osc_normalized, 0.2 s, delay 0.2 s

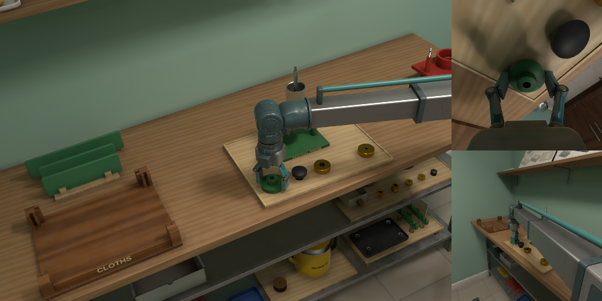R 955 -328 28, 0 0 -100, -60 80 0, 67. Camera 1422 634 1035, -26 -73 -63, -91 41 -10

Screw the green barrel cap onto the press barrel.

[-0.022, -0.020, 0.294, 0.000, -0.002, 0.301, -0.13]
